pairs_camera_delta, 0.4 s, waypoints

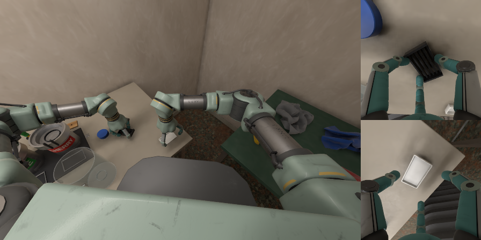R -60 78 630, 0 58 81, 67 60 -44, 96, tips 0 -56 146, 48 28 146, -48 28 146. L -321 74 700, 0 59 81, 22 -79 57, 56, tips 0 40 147, 28 -20 146, -28 -20 146. Base. Camera 1445, 0 -59 -81

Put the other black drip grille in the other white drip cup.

R: position x=+0 y=+0 z=+0 grip=+1 thumb thumb_x=+0 thumb_y=+0 thumb_z=+0 index index_x=+1 index_y=+1 index_z=+0 middle middle_x=-1 middle_y=+1 middle_z=+0 | L: position x=+0 y=-15 z=-21 rotation rx=+0.0 ry=+0.1 rz=+0.1 grip=-14 thumb thumb_x=+0 thumb_y=-6 thumb_z=-1 index index_x=+1 index_y=+3 index_z=+0 middle middle_x=-1 middle_y=+3 middle_z=+0 | base forward=+0 left=+0 turn_left=+0.0
